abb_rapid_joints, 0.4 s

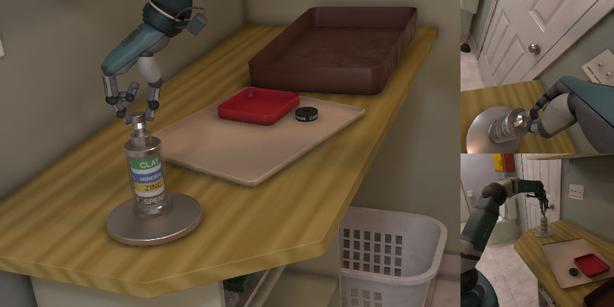R joints -17 36 63 44 0, 723 220 188, 0 0 -100, 96 30 0, 9, tips 16 29 124, 16 60 125, 7 44 77. Torso joints 530. Base. Camera 374 1159 565, 20 -89 -42, -98 -17 -10
MoveAbsJ [-17.1,35.8,63.5,43.7,-0.1], vmax, fine, tool0;
g_MoveTo 8.6;
Set_thumb [15.9,28.7,124.3];
Set_index [15.6,60.4,125.4];
Set_middle [6.6,44.2,76.5];
Set_torso [529.8];
Set_base [0.0,0.0,0.0];

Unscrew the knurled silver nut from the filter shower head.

g_MoveTo 0.0;
Set_thumb [11.6,44.8,120.6];
Set_index [19.6,45.2,120.8];
Set_middle [6.6,44.2,76.7];
Set_base [-0.1,0.0,0.0];
